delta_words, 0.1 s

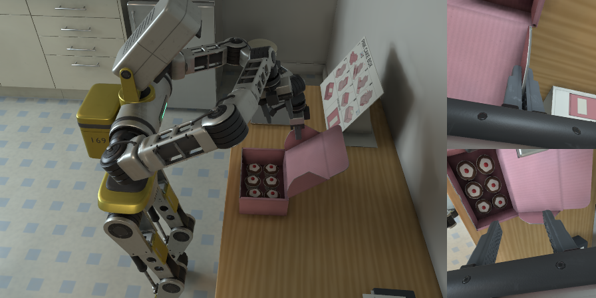R 164 797 999, 30 95 -3, 95 -31 -8, 57. L 257 978 1120, 18 98 -2, 7 1 100, 3. Base. Camera 1140, -1 68 73, 100 1 0

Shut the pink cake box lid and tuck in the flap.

R right 0 L left 5 down 1 away 1 tipright 4 close 2
